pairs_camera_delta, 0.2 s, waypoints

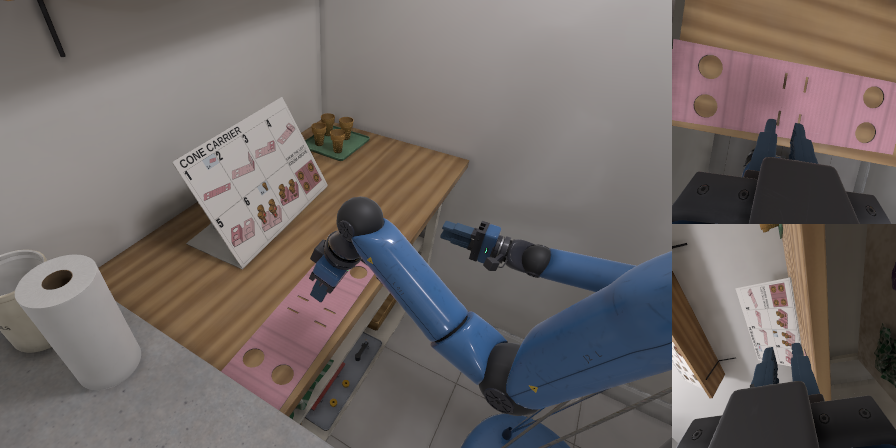R 290 17 1057, -86 -32 39, 0 77 64, 20. L -28 131 812, -30 61 73, 51 -55 67, 20. Base. Camera 1591, 0 -77 -64

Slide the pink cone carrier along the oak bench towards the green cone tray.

R: position x=+0 y=+16 z=+13 | L: position x=+0 y=+15 z=+13 | base forward=+0 left=+0 turn_left=+0.0
